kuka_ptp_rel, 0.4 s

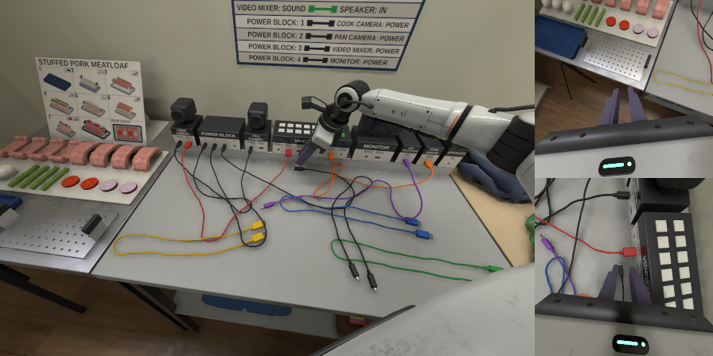R joints 78 56 -83 81 -94 62 -25, 608 -334 58, 36 20 -91, 72 -68 14, 26. L joints 92 86 -85 129 -106 74 45, 452 360 166, 50 0 -87, 0 -100 0, 20. Torso joints 392. Base. Head -22 45. Camera 146 -30 504, 66 -26 -71, -37 -93 0

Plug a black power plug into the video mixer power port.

R: PTP_REL {A1 -2.76, A2 -1.08, A3 -2.30, A4 -1.98, A5 -0.39, A6 -4.86, A7 -0.81}
L: PTP_REL {A1 -0.22, A2 0.02, A3 -0.19, A4 0.02, A5 -0.29, A6 -0.29, A7 0.09}
SET_torso({t1 1.9})
